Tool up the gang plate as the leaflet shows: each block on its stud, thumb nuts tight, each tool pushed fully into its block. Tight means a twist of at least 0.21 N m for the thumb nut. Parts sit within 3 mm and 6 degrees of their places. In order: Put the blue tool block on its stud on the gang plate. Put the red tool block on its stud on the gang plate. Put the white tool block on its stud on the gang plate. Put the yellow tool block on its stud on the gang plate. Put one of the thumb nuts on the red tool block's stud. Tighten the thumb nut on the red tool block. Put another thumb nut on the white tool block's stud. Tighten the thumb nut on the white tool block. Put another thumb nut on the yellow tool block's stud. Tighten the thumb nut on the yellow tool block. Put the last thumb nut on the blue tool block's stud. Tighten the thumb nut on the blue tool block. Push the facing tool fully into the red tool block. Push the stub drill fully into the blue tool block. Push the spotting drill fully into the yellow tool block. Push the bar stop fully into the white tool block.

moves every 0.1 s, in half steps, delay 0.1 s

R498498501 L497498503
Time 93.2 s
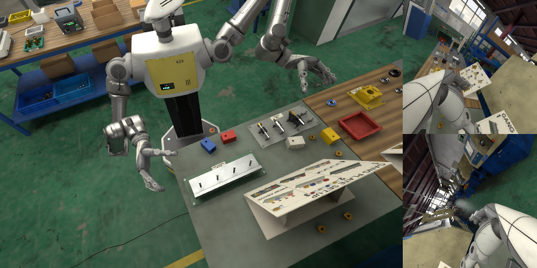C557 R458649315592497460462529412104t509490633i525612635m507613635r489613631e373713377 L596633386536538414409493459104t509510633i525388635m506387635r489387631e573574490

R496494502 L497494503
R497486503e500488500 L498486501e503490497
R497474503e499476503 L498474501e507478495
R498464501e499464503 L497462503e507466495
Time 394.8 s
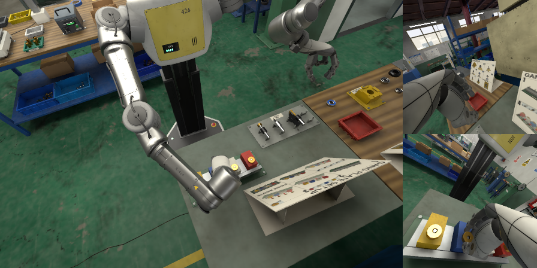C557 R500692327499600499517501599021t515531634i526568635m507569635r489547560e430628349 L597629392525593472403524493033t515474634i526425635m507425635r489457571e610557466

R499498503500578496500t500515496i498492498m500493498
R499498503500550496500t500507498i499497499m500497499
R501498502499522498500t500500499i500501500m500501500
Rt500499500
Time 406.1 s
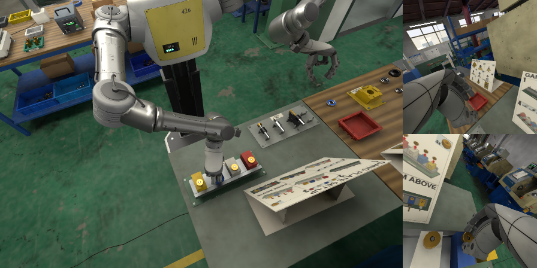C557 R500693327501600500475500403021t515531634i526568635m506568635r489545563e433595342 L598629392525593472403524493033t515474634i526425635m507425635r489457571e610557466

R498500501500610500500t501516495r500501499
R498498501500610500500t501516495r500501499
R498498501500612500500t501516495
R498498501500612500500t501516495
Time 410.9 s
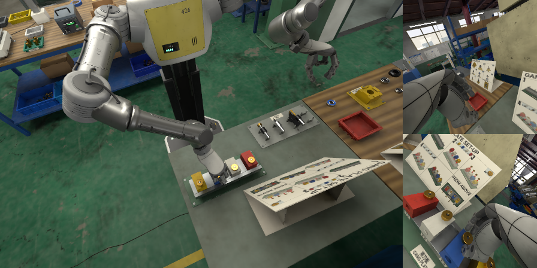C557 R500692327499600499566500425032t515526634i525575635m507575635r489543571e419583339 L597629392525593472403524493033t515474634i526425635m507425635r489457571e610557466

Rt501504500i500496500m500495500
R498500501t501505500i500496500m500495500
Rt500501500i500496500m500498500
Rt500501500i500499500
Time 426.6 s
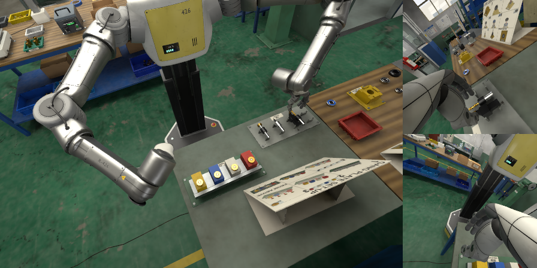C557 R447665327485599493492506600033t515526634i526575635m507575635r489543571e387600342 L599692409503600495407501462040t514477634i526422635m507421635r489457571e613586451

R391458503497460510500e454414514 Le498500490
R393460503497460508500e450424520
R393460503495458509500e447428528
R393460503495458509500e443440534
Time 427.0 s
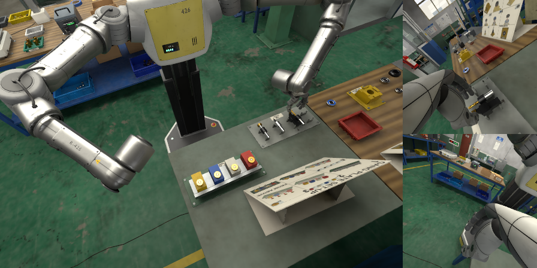C557 R424656327483597486462507592033t515526634i526575635m507575635r489543571e375581346 L599694410502600495408500462040t514477634i526422635m507421635r489457571e613586450

R393460503495460509500
R393458503493460509500
R393460503493460509500
R393460503493458509500
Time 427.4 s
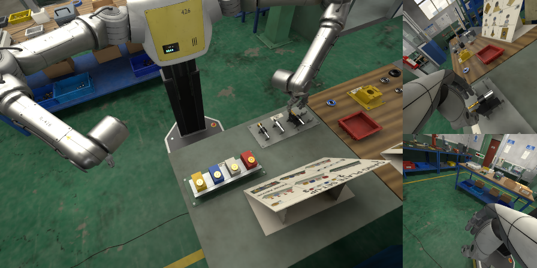C557 R399647327484595474433509574033t515526634i526575635m507575635r489543571e355568359 L599694410502600495408500462040t514477634i526422635m507421635r489457571e613586451

R398462503495460509500
R408466503495466509500
R422470504495472509500
R445478503496478506500
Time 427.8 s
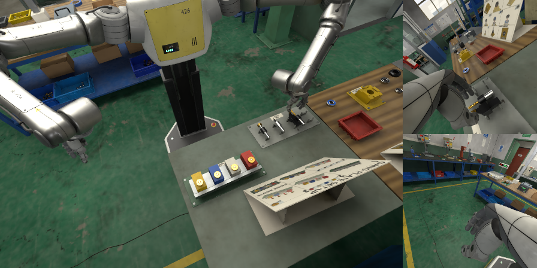C557 R381640327488594467417508555033t515526634i526575635m507575635r489543571e343564370 L598694410502600495408500462040t514477634i526422635m507421635r489457571e613586451

R466486501497486503500
R485494500
hold
hold
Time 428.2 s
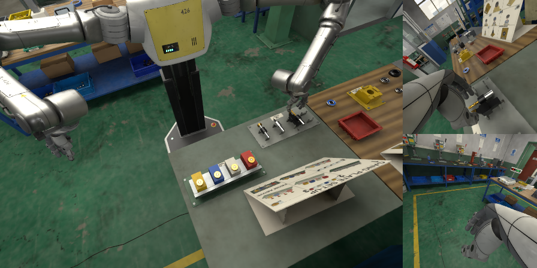C557 R373637326489593464411507545033t515526634i526575635m507575635r489543571e337562378 L598694410502600495408500462040t514477634i526422635m507421635r489457571e613586451

hold
hold
hold
R500498504 L501498502
L502498499
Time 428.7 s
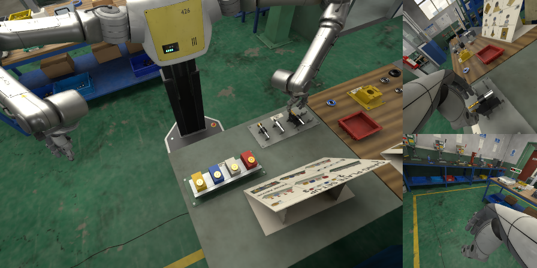C557 R373637327489593464411507545033t515526634i526575635m507575635r489543571e337562378 L599694410502600495408500462040t514477634i526422635m507421635r489457571e613586451

hold
hold
L499502503
L500510500
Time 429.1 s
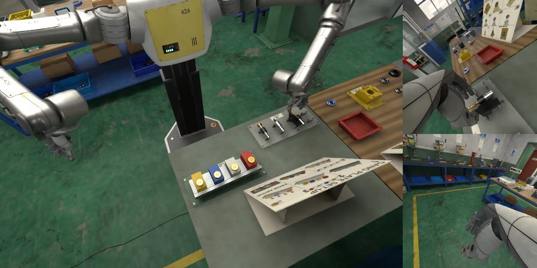C557 R373637327489593464411507545033t515526634i526575635m507575635r489543571e337562378 L599694410502600495408500462040t514477634i526422635m507421635r489457571e613586451

L501522497
L504538494500498500500
L505552491t500499500i500502500m500501500
L504550494t500497500
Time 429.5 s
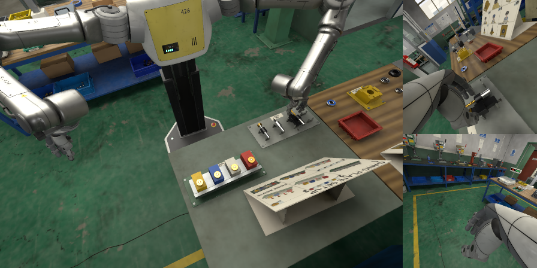C557 R373637327489593464411507545033t515526634i526575635m507575635r489543571e337562378 L599700409502600496408500461040t514477634i526422635m507421635r489457571e613590448

L501540497t501489498i500505499m500505499r500500498
L500526500498500501500t500500501i500501500m500499500r500500501
L501512502t500502500i500499500m500500501r500500501
Lt499505501m500499501
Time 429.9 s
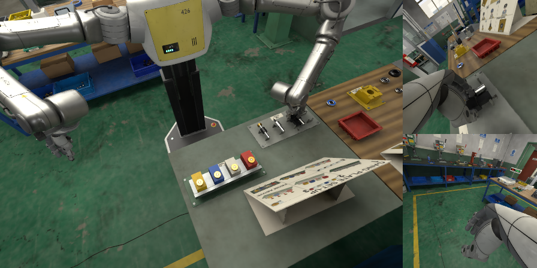C557 R373637327489593464411507545033t515526634i526575635m507575635r489543571e337562378 L600708408502600495408500461032t515473634i526425635m507423635r489457571e611596445

L499500503
Lt500499500i500501500m500502500
Lt501495500i500504500m500505500
Lt501494500m500505500
Li500504500m500505500
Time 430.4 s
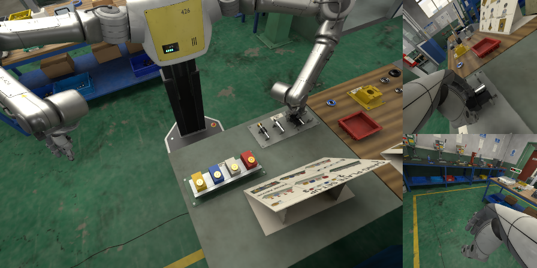C557 R373637327489593464411507545033t515526634i526575635m507575635r489543571e337562378 L600708408502600495408500461033t515474634i526425635m507425636r489457572e611596445

Lt501496500i500504500m500505500
Lt500501500i500504500m500501500
Li500505500
Li500502500
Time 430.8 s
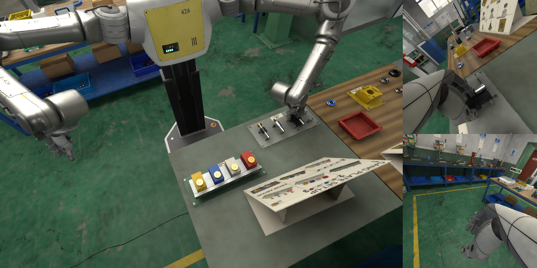C557 R373637327489593464411507545033t515526634i526575635m507575635r489543571e337562378 L600708408502600495408500461025t515470634i526430635m507429636r489457572e611596445

Lt501491498i499503499m500505498r500500499
Lt501490498m500506498r500500497
Lt501490498i499503499m500506498
Lt500490498i500505499r500500497
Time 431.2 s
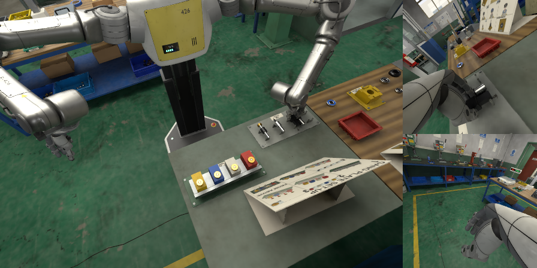C557 R373637327489593464411507545033t515526634i526575635m507575635r489543571e337562378 L600708408502600495408500461023t515469634i525431635m507430635r489457570e611596445

Lt500490497i500506498m500506498r500499498
Lt501488497i499507498m500507498r500499498
Lt501487497m500508498r500499498
Lt501486497i499507498
Lt501485496i499508498m499509497
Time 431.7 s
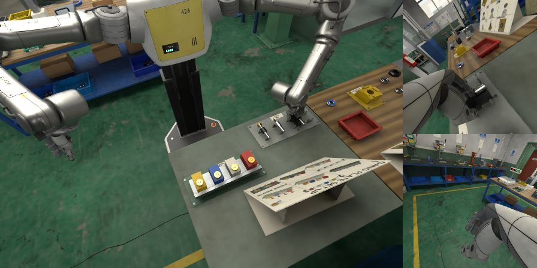C557 R373637327489593464411507545033t515526634i526575635m507575635r489543571e337562378 L600708408502600495408500461022t515469634i525431635m507430635r489455566e611596445

Lt501483495i499509497m499510496r500500499
Lt501482495i499510497
Lt501481494m500511496r500500499
Lt501480494i498511497m500512496r500500499
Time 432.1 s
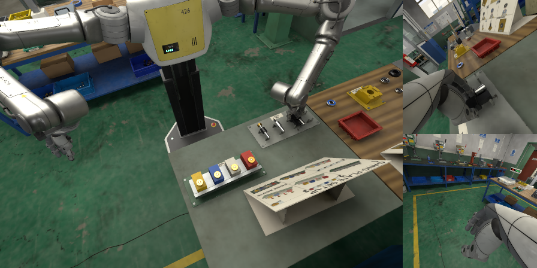C557 R373637327489593464411507545033t515526634i526575635m507575635r489543571e337562378 L600708408502600495408500461022t515468634i526431635m507430635r489455565e611596445

Lt501479493
Lt501478492m499513495
L500492500t501477492i498512496r500499499
L498484501t501476492i498513496m499514495
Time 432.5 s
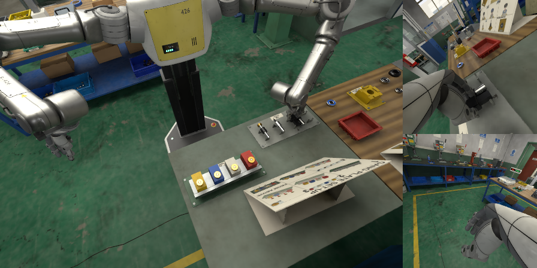C557 R373637327489593464411507545033t515526634i526575635m507575635r489543571e337562378 L600708408502600495408500461021t516468634i525431636m507430636r489455564e611596445

L490468497497500497500t501476492i498514495m499515494r500499499
L478458494491500493500t502474491i498515495r500500499
L453456485482500488500t502473490
L432456476475500480500t502472489r500500499e485506452
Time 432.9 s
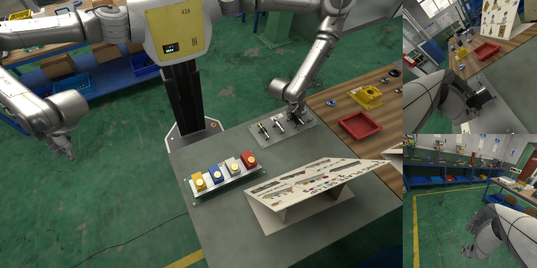C557 R373637327489593464411507545033t515526634i526575635m507575635r489543571e337562378 L597702406505599490408501461020t516468634i525431635m507431635r489454563e612594445

L415462468469500476500t502471489i498516494m499514494e473526429
L407466462467500477500t502470488m499515493r500500499e462542416
L404474461470500484500t502469488i498517494e452542409
L406480461477500492500t502468487m500516493r500499499e441522399
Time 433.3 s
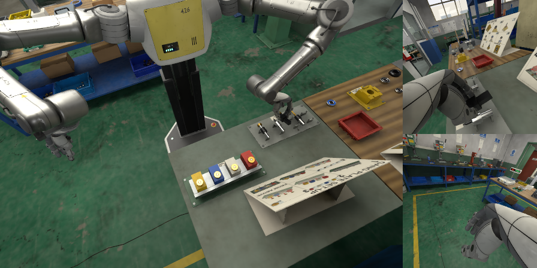C557 R373637326489593464411507545033t515526634i526575635m507575635r489543571e337562378 L579694398520593469408506460020t516468634i525431635m506431635r489454562e607598433

L407486458485500500500t502467486i498518493r500499499e430500392
L406492456492502507500t502467486e425490401
L406496456496502512500t502467486r500500499e429490417
L406498456499502513500t502467487e437504435
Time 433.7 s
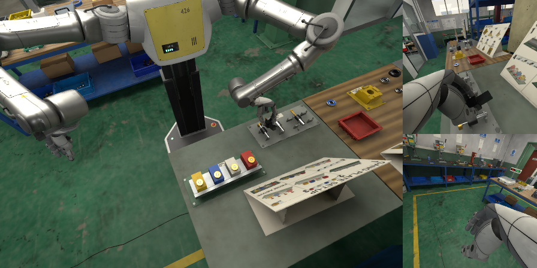C557 R373637326489593464411507545033t515526634i526575635m507575635r489543571e337562378 L559691388519589459408501460020t516468634i526432635m507431635r489453561e593600412

L408496455505502513500t502467486e444508447
L408496455516502513500t502467486i497517494e446510453
L409498453529502514500t502467486
L415502450538500515500t502467486
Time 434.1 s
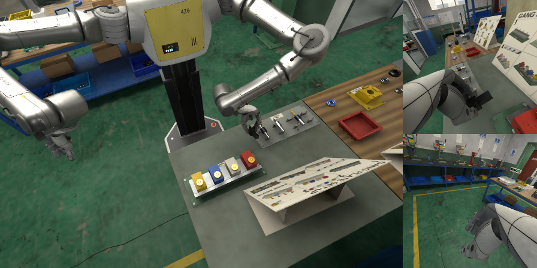C557 R373637327489593464411507545033t515526634i526575635m507575635r489543571e337562378 L536691377510595470408497461020t516468634i526432635m507431635r489454560e576602397

L434514456538500513500t502467486
L456526466532500511500t502467486
L481530475523502508500t502467486
L500528483510502504500t502467486
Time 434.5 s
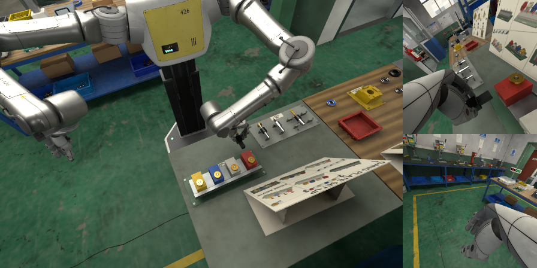C557 R373637326489593464411507545033t515526634i526575635m507575635r489543571e337562378 L525696371504600493408500460020t516468634i526432635m507431635r489454560e568605392

L507520491t502467486
L507510495t502467486
Lt502467486
Lt502467486
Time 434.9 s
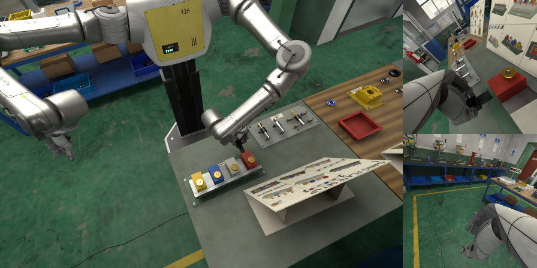C557 R373637327489593464411507545033t515526634i526575635m507575635r489543571e337562378 L526700368502600495408500460020t516467634i526432635m507431635r489454560e566608391

L501498502t501467486
Lt501467486
Lt501467486
Lt501467486
Lt501467486
Lt501467486
Lt501467486
Lt501467486
Lt501467486
L503498503t501467486
Lt501467486
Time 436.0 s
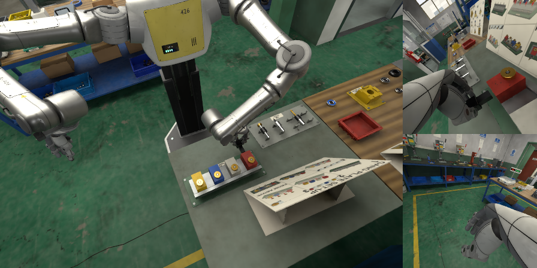C557 R373637326489593464411507545033t515526634i526575635m507575635r489543571e337562378 L526700368502600495408500460020t516468634i526432635m507431635r489454560e566608391

Lt501467486
Lt501467486
Lt501467486
L501496502t501467486
L501496497500498500500t501467486
L502496495t501467486
L505496496t501467486
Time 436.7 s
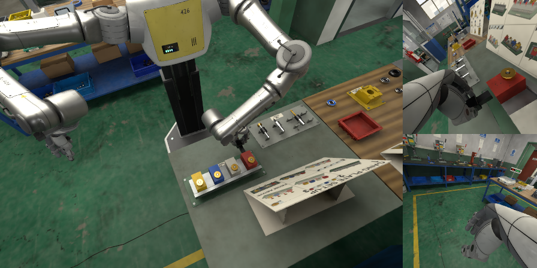C557 R373637326489593464411507545033t515526634i526575635m507575635r489543571e337562378 L526700368502600495408500460020t516468634i526432635m507431635r489454560e566608391

L505496496t501467486
L503496497t501467486
L503498497t501467486
L504498498t501467486
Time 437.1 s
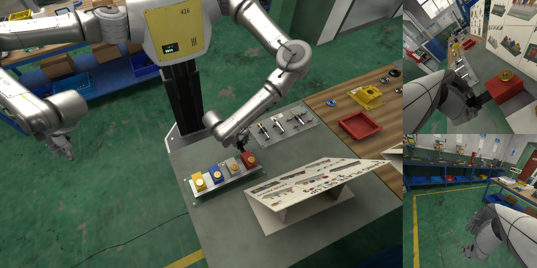C557 R373637326489593464411507545033t515526634i526575635m507575635r489543571e337562378 L527700366502600495408500460020t516468634i526432635m507431635r489454560e566608391

L504498498t501467486
L504496498t500467486
Lt500467486
Lt500467486
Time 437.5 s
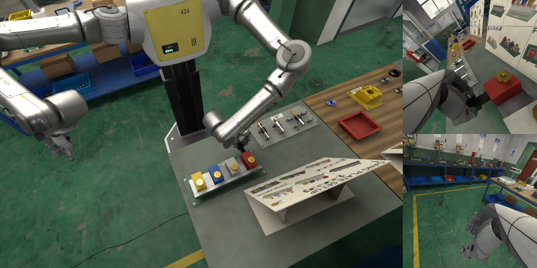C557 R373637326489593464411507545033t515526634i526575635m507575635r489543571e337562378 L527700365502600495409500460020t516468634i526432635m507431635r489454560e566608391

L501498502t500467486
Lt500467486
Lt500467486
L503496501t500467486
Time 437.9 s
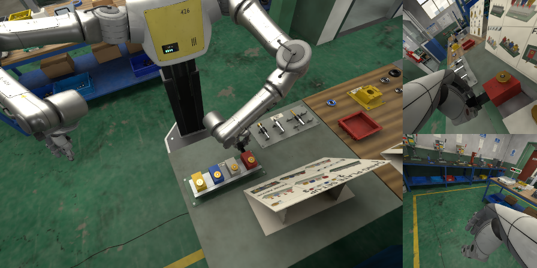C557 R373637326489593464411507545033t515526634i526575635m507575635r489543571e337562378 L528700365502600495409500460020t516468634i526432635m507431635r489454560e566608391

L504496498t500467486
L505498496t500467486
L504498494t500467486
L506496493t500467486
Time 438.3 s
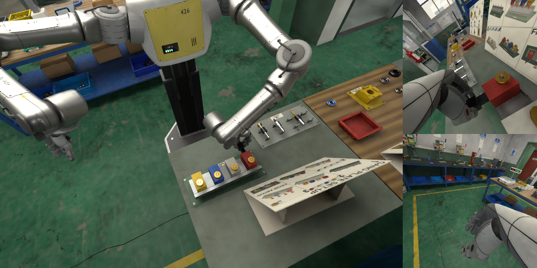C557 R373637326489593464411507545033t515526634i526575635m507575635r489543571e337562378 L528700364502600495408500460020t516468634i526432635m507431635r489454560e566608391

L505496491t500467486
L505498491t500467486
L506498493t500467486
L506496493t500467486
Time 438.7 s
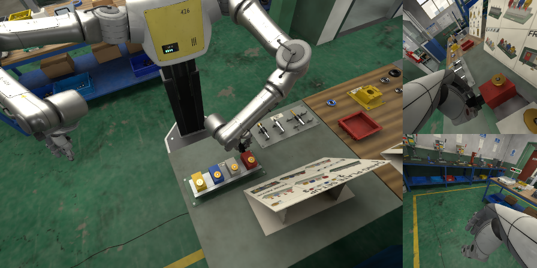C557 R373637326489593464411507545033t515526634i526575635m507575635r489543571e337562378 L529700362502600495409500460020t516468634i526432635m507431635r489454560e566607391

L506496493t500467486
L505496491t500467486
L505496491t500467486
L505498491t500467486
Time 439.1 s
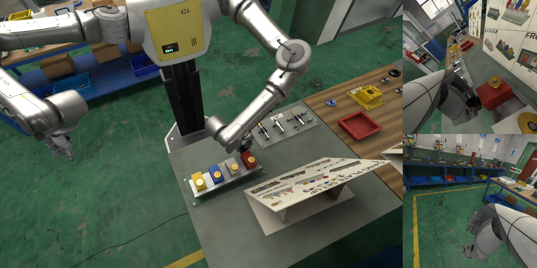C557 R373637326489593464411507545033t515526634i526575635m507575635r489543571e337562378 L530700359502600495409500460020t516468634i526432635m507431635r489454560e565607390

L506496493t500467486
L504496494t500467486
L504496494t500467486
L504496494t499467486
